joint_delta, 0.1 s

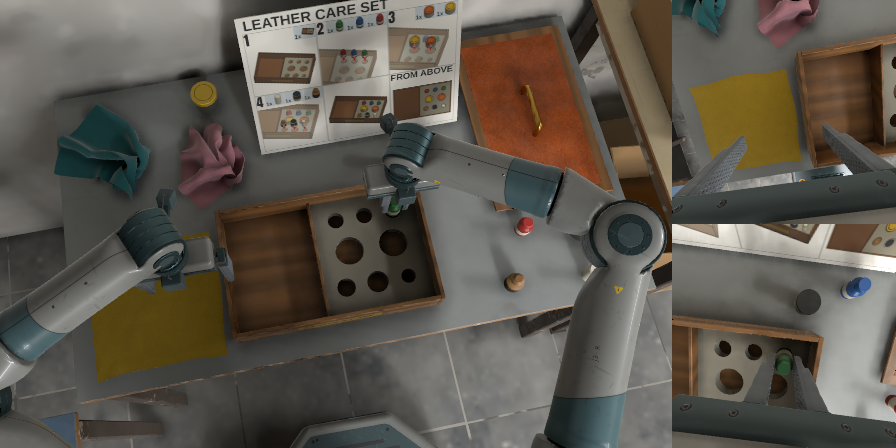R joints 106 28 -105 90 -76 83 -121, 653 -143 63, 0 0 -100, 0 -100 0, 28. L joints 107 48 -91 110 105 -97 64, 549 251 134, 0 0 -100, 0 -100 0, 128. Torso joints 519. Base. Camera 265 48 1264, 29 -6 -95, -17 -99 1

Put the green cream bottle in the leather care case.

R495501498502495495501493 B500500500
